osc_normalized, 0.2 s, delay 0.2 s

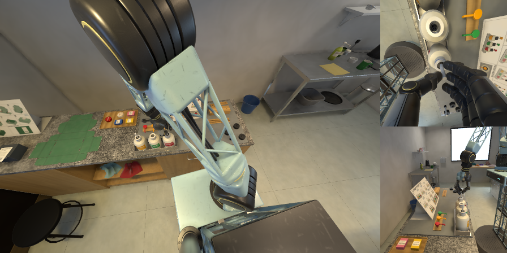R 521 219 225, 11 -18 -98, 94 -30 16, 6, tips 0 -15 176, 30 7 177, 0 15 179, -30 7 177. Base. Camera 10 185 941, 56 -15 -81, -26 -97 0

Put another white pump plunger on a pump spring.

[0.000, -0.003, -0.005, 0.000, 0.000, 0.000, 1.00, 0.000, 0.000, 0.000, 0.000, 0.000, 0.000, 0.000, 0.000, 0.000, 0.000, 0.000, 0.000, 0.000, 0.000, 0.000]
